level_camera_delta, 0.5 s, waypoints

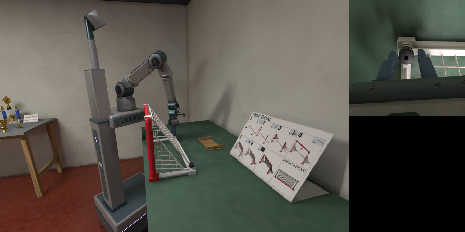R -21 431 1169, -1 100 -1, 30 0 -95, 37. Base. Camera 492, -1 24 97, 100 4 0

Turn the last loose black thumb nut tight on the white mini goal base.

R500500500501464500500
